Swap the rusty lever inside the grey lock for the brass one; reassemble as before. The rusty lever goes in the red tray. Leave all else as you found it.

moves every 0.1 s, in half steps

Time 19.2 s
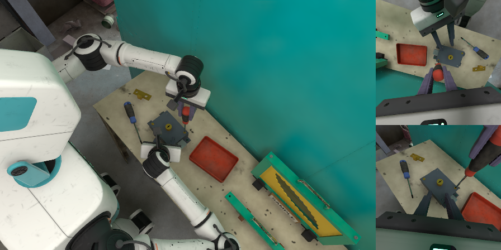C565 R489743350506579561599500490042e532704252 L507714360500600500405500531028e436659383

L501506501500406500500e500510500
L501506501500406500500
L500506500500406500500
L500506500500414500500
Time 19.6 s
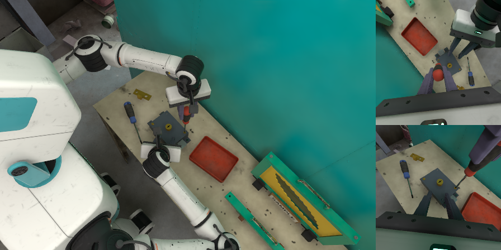C565 R489743350506579561599500490042e532704252 L507714360500600500405500470028e436660383

L500506500500446500500
hold
hold
hold
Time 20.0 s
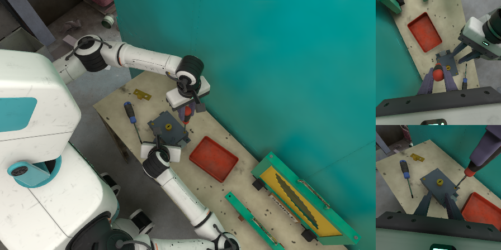C565 R489743350506579561599500490042e532704252 L507714360500600500414500449028e436660382

L499506501500456500500
L499506501500414500500
L499504501500400500500
L500504500500398500500
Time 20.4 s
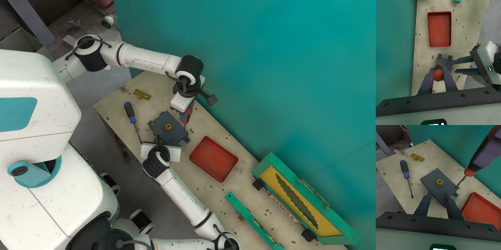C565 R489743350506579561599500490042e532704252 L507714360500600500458500409028e436660383

L500504500500398500500
L500504500500398500500
L500504500500398500500
L500504500500398500500
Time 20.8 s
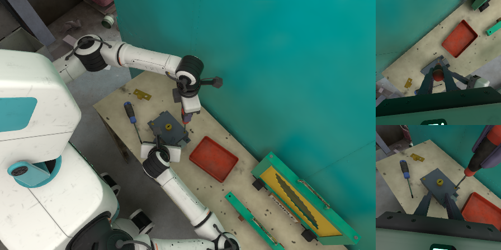C565 R489743350506579561599500490042e532704252 L507714360500600500523500403028e436660383

L500504500499398499500e501514501
L499504501499398499500
L500504500500398500500
L500504500500398500500
